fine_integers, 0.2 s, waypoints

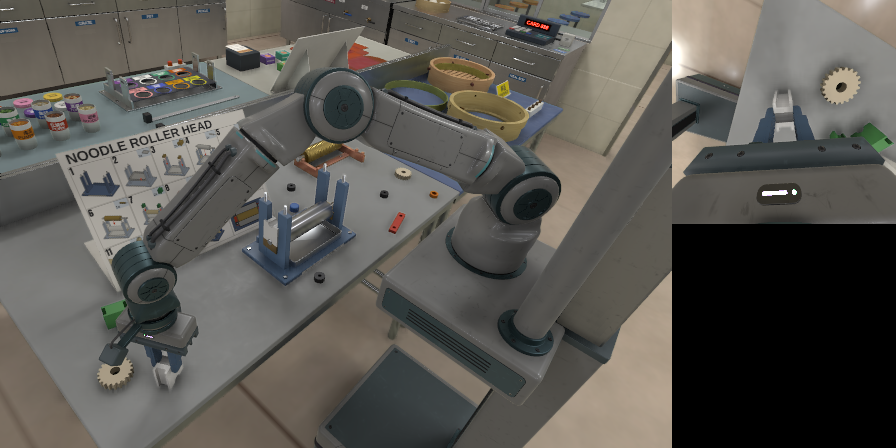R 371 546 51, 0 0 -100, 88 47 0, 25. Base. Camera -50 713 717, 44 -64 -63, -76 -64 12
37136,54636,5091,-16215,-26886,-44,2498,0,0,0

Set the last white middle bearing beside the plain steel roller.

37115,54602,5572,-16213,-26887,-31,0,1,0,2
